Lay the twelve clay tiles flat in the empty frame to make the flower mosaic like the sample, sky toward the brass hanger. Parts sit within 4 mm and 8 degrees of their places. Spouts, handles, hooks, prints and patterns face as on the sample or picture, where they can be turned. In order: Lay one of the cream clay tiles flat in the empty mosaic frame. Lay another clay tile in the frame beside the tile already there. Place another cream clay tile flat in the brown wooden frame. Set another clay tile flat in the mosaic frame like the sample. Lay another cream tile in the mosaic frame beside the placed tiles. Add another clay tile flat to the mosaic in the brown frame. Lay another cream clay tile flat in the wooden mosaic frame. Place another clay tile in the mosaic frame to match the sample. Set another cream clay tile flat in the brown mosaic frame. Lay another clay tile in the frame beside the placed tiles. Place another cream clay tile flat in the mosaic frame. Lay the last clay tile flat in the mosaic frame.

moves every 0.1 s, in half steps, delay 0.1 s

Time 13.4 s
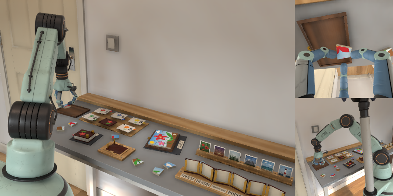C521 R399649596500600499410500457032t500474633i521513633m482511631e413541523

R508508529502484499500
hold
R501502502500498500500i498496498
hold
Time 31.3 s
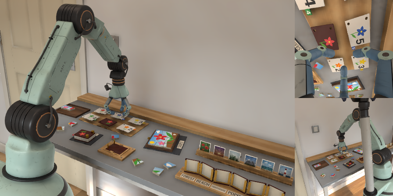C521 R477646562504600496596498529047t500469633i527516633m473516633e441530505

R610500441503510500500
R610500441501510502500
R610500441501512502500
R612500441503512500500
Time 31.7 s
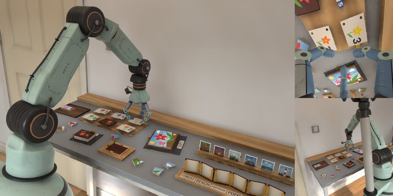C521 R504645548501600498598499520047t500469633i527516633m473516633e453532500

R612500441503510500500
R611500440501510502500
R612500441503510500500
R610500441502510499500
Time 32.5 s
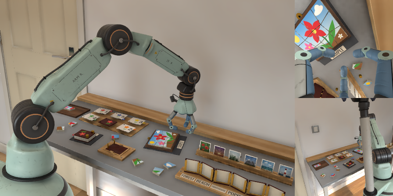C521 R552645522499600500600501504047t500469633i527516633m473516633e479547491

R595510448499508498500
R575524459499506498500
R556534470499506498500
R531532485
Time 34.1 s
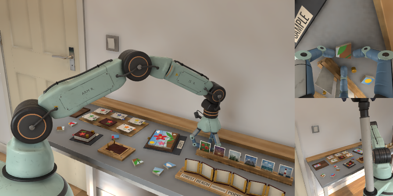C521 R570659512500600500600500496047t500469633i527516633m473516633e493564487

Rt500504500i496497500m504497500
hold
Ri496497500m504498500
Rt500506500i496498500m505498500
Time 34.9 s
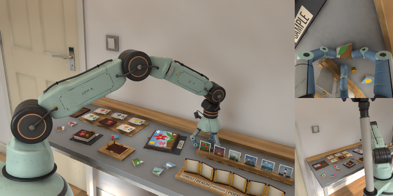C521 R570659512500600500600500496037t500473633i523515633m479513632e493564487

hold
hold
R500488500
R498474501
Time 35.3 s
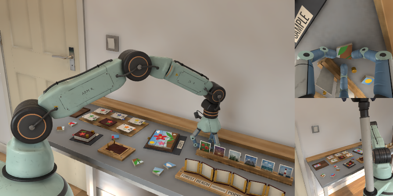C521 R570658512500600500600500496036t500473633i523515633m480512631e493564487

R491458505500494500500
R479448509500488500500
R460458520500476500500
R439476529500462500500
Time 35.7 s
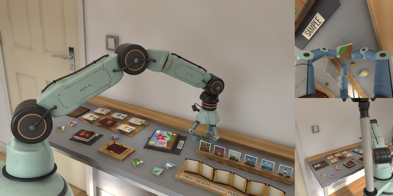C521 R565648514500600500600500506036t500473633i523515633m480512631e488556488

R418492539499448498500
R402498547500438500500
R391498553500434500500
R390498552498434501500
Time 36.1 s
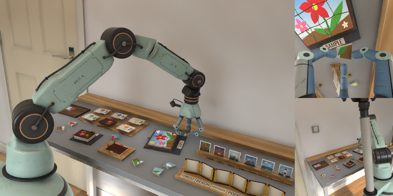C521 R548647523500600500591499542036t500473633i523515633m480512631e479546491

R391500550498434501500
R393500552501434502500
R391500553501432502500
R391500553498432501500
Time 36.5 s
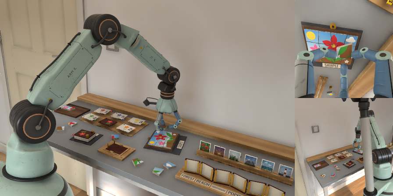C521 R522647535501600500554499584036t500473633i523515633m480512631e462534496

R390500552498432501500
R393500552501434502500
R393500552501434502500
R390498552500432500500
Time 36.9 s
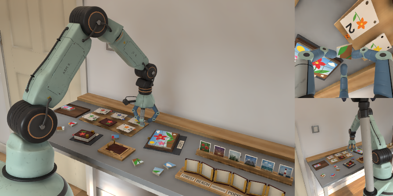C521 R498647547501600500505500600036t500473633i523514633m480512631e451530498

R390500552500432500500
R389500554500432503500
R389500554500434503500
R390500552501434502500
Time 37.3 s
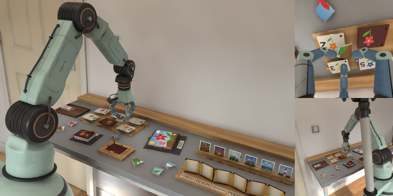C521 R477647557500600500462500592036t500473633i523514633m480512631e444528501

R390500552501432502500
R393500552501434502500
R393500552501434502500
R390500552500432500500
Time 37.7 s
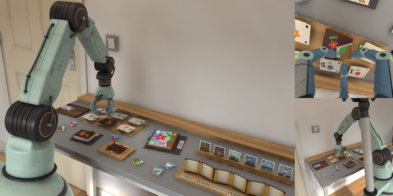C521 R450647570500600500417500556036t500473633i523515633m480512631e433528506

R393500552500432500500
R391500553501434502500
R391500553500434503500
R393500552500432503500
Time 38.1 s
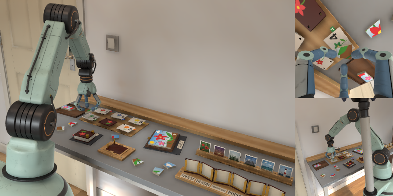C521 R429647580501600500401501515036t500473633i523515633m480512631e427530511

R393500552501434502500
R394502551501436502500
R409512544501444502500
R428522536501454502500
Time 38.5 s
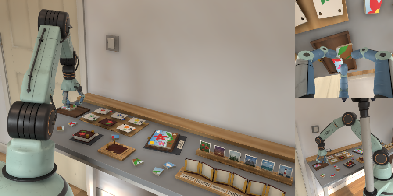C521 R404648592500600499407500462036t500473633i523515633m480512631e415538520

R451524525501468502500
R470518514501482502500
R487510506
hold
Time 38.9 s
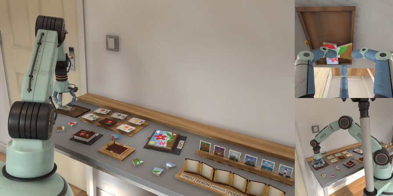C521 R396652596500600500415500447036t500473633i523515633m480512631e412543524

hold
hold
R499508498
R496514498
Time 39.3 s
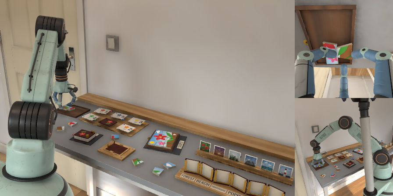C521 R396653596500600500415500448036t500473633i523515633m480512631e412543525

R497514500
R500512500
R501508502
R503502503
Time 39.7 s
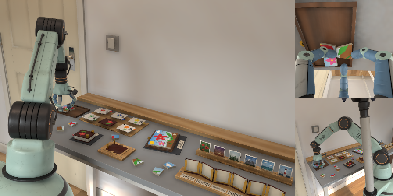C521 R396656596500600500415500448036t500473633i523515633m480512631e411544525

R503500503
R503502503
R501504502
R500506500i499497499
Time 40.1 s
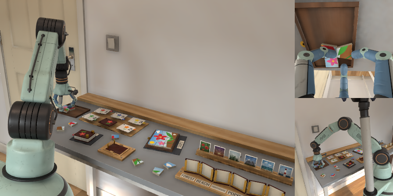C521 R397656596500600500415500448036t500473633i523515633m480512631e412545526

R499504498500498500500t500501500i499499500
Rt500499500i501501500m499501500
Rt500496500i503502500m497502500
Rt500495500i504502500m496502500
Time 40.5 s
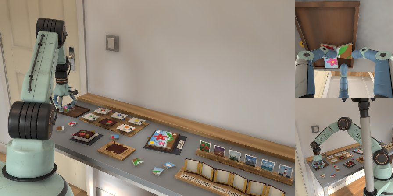C521 R396656596500600500415500447037t500473633i524515633m480512631e411545526

hold
Rt500497501i501501500m498501500
hold
Rt500498501
hold
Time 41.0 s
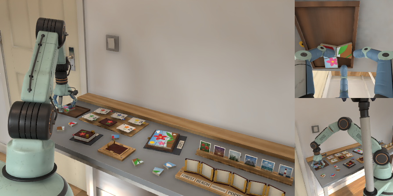C521 R396656596500600500415500447045t500468633i527517633m476514631e411545526

Rt500498501
hold
hold
R500490500
R502478499500502500500
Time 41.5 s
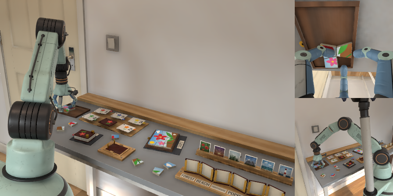C521 R396656596500600500415500447046t500467634i527517633m476514631e411544526

R502472490500506500500t500500499i500499500m498501501
R505472478500512500500t500501499
R509482457500522500500t500502499m498501501
R514494435500534500500m498501501
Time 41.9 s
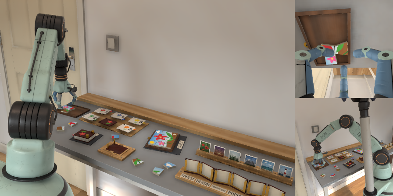C521 R397651593500600500412500453047t500467633i527516633m474515632e412541523

R519500409500548500500
R522500391499558498500
R524498384497560500500
R523500386497562500500
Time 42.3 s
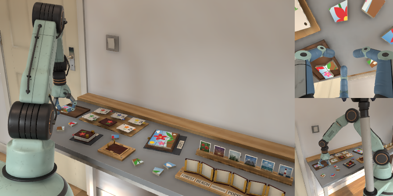C521 R401650572500600501401500489047t500468633i527516633m473516633e415530512

R521504403497552500500
R516508419497544500500
R511512444498530501500
R506514467500518500500
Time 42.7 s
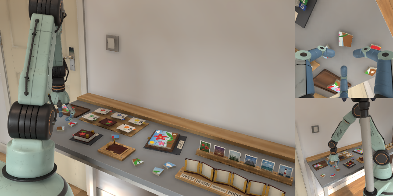C521 R405652553500600500403500525047t500468633i527516633m473516633e418522499

R503510485499508498500
hold
hold
hold
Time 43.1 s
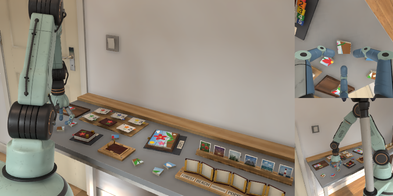C521 R406653550500600500405500530047t500468633i527516633m473516633e419521498

R500506500
R500514500500498500500
R500522500
R500524500
R498518501
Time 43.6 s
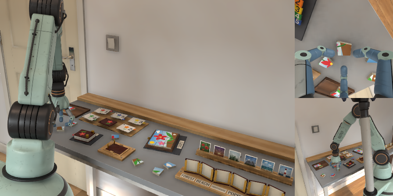C521 R406657549500600500404500530047t500468633i527516633m473516633e418523501

R500510500
R500504500
hold
Rt500504500i496497500m504497500
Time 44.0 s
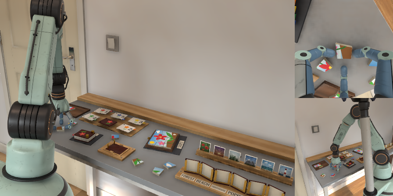C521 R406659550500600500404500530047t500468633i527516633m473516633e418524503

hold
Ri495497500m504497500
Rt500506500i495497500m505498500
Rt500502499i498499499m502499499
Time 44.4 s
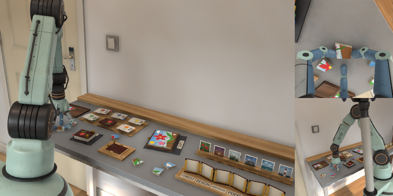C521 R406659550500600500404500530038t500472633i523514633m477513633e418524503

Rt500503499i498497498m502499499
Ri498496497
hold
hold
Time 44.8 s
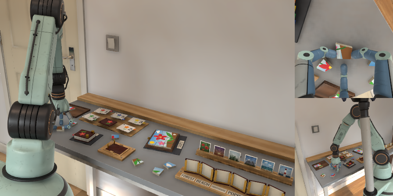C521 R406659550500600500404500530036t500473633i522515633m479512632e418524503

R500488500
R500472503500498500500
R496462511500492500500
R490460526500486500500
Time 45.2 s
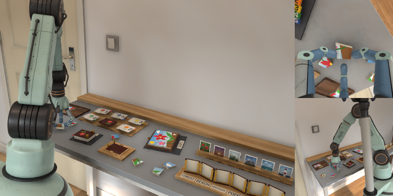C521 R406655550500600500404500528036t500473633i523514633m479512632e418522500

R481474552498474501500
R473490577498460501500
R465500599500448500500
R460502613503442500500
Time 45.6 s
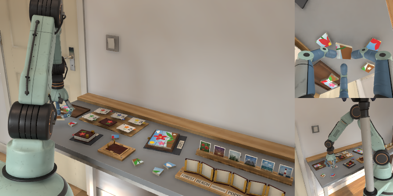C521 R401650563500600499400500505036t500473633i523514633m479512632e417524503

R458500620501438502500
R457500618501438502500
R461502604503446500500
R470506584503456500500
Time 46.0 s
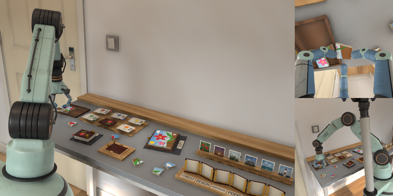C521 R392650588500600499408499461036t500473633i523514633m479512632e411536518

R480510558503468500500
R486514537503480500500
R494510518
hold
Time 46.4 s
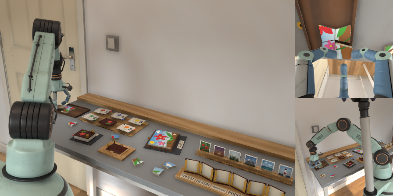C521 R388653600500600500418500442036t500473633i523514633m479512632e407546527

hold
hold
R502506499
R502514499t500503498i499496499
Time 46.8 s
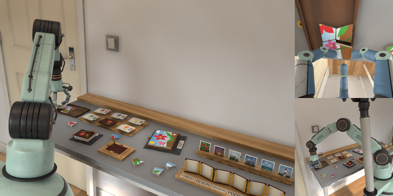C521 R388653600500600500418500443036t500473633i523514633m479512632e407546527

R500516500
R500512500
R503506500
R504502502
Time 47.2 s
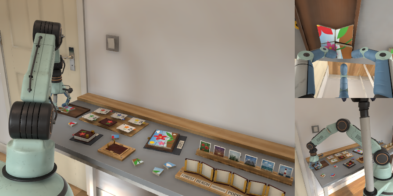C521 R388656600500600500418500443036t500473633i524514633m479512632e407547528

R504502502
R503502500
R502504499
R500504500
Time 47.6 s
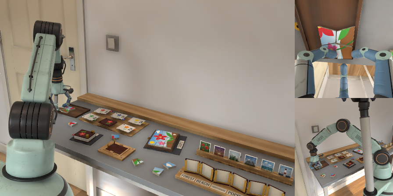C521 R389656600500600500418500443036t500473633i524514633m479512632e408548528

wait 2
R500500500
hold
Rt500501499i498498499
Ri499499500
Rt500499500i501501500m499501500
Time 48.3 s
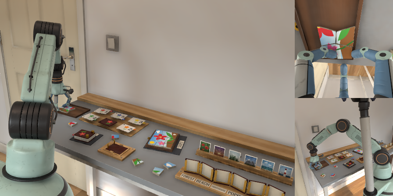C521 R389656600500600500418500443036t500473633i524514633m479512632e408548528

Rt500497500i503502500m497502500
Rt500495500i505503500m495503500
Ri503501499m495503500
hold
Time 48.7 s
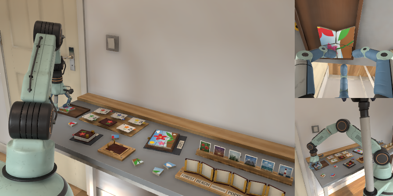C521 R389656600500600500418500443044t500470632i527516633m476514632e408548528

hold
Rm499501501
hold
hold
R500488500
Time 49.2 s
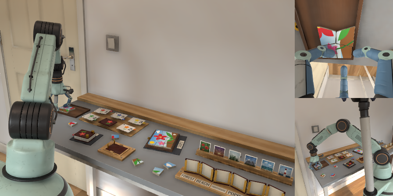C521 R389656600500600500418500443047t500468632i528516633m473516633e408548528

R502478499500502500500
R503472495500508500500
R508474488500516503500
R518482478502530506500
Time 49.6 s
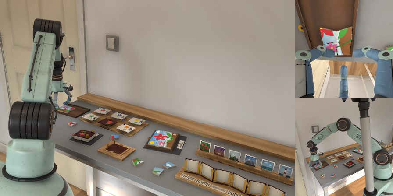C521 R390651599499600501415500448047t500468632i528516633m473516633e409544526

R529494466504546507500
R540498451508562509500
R546500442512574511500
R549500437513580510500
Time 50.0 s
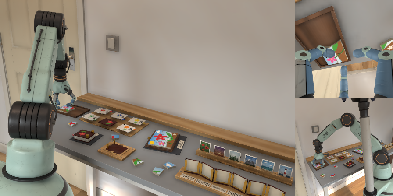C521 R398650589494599509401495489047t500468632i528516633m473516633e415534517

R549500437514582507500
R550500435514584504500
R548500435514584501500
R546500436510584500500
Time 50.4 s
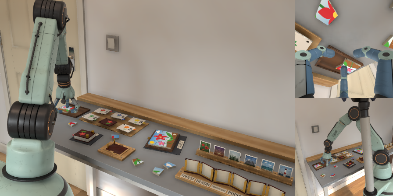C521 R407650577498598521409490541047t500468632i528516633m473516633e418527507

R544500440507580499500
R539502450502570499500
R531504459499558498500
R522508474499540498500
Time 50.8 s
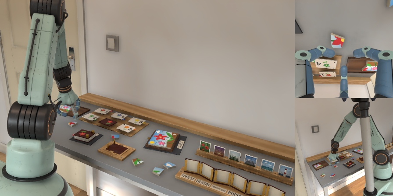C521 R416651565511597523444487582047t500468632i528516633m473516633e420522499

R513512484500524500500
R506508492500512500500
hold
hold
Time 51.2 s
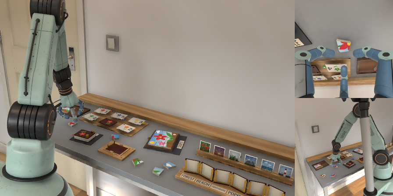C521 R419652562515597521458487590047t500468632i528516633m473516633e420521498

hold
R498508501i499499499m502499499
R500514500t500502500i497498499m503498499
R501522502500498500500t500500501i499500500m501499500
R501524502t500501500i498499500m502498499
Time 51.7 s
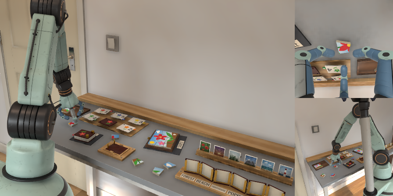C521 R419654562515597521458487590044t500469632i526515632m475515632e420523501

R500520500t500502500i499499501m500499500
R500510500t500501500i498499500m502499500
Rt500500499i498499499m502499499
Rt500501500i499500500m500500501
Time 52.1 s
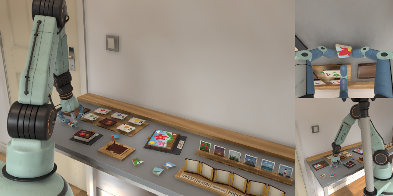C521 R419658562515597521457487589041t500470633i525514632m476514632e420524503

Rt500506500i496498501m504498501
hold
Rt500505500i496498500m504498500
Rt500503500i496497500m504498500
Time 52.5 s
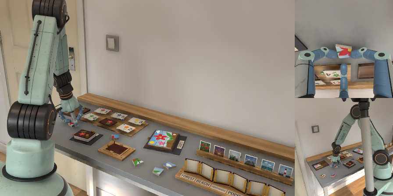C521 R419658562515597521457487589033t500475633i522513633m479512633e420524503

Rt500500499i497498498m502499498
Ri497497498
Rt500502499i496496498m502498499
Rt500503499m502499500
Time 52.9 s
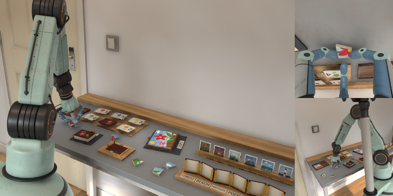C521 R419658562515597521457487589031t500474632i520513633m482511631e420524503

hold
hold
R500490500
R498478501
